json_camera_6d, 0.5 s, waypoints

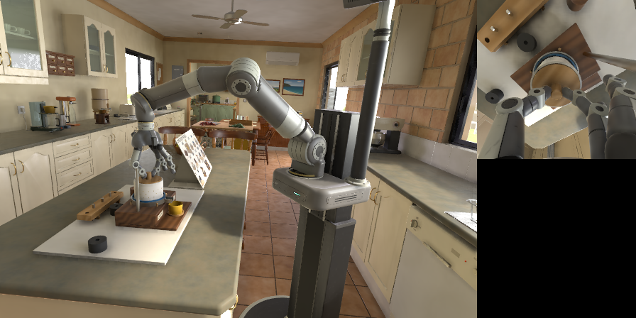R -361 54 1080, -4 97 25, 68 -16 71, 16, tips 0 -21 175, 30 94 177, 0 18 177, -30 95 176. Base. Camera 1426, 5 -97 -24
{"arm": {"position": [-0.361, 0.054, 1.080], "rotation": [-0.730, -0.199, 0.654, 0.682, -0.162, 0.713], "gripper": 0.016, "thumb": [0.000, -0.021, 0.175], "index": [0.030, 0.094, 0.177], "middle": [0.000, 0.018, 0.177], "ring": [-0.030, 0.095, 0.176]}, "base": [0.000, 0.000, 0.000]}

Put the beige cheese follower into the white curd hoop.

{"arm": {"position": [-0.362, 0.065, 1.083], "rotation": [-0.730, -0.199, 0.653, 0.682, -0.162, 0.713], "gripper": 0.001, "thumb": [0.000, -0.007, 0.170], "index": [0.030, 0.094, 0.177], "middle": [0.000, -0.003, 0.168], "ring": [-0.030, 0.095, 0.175]}, "base": [0.000, 0.000, 0.000]}
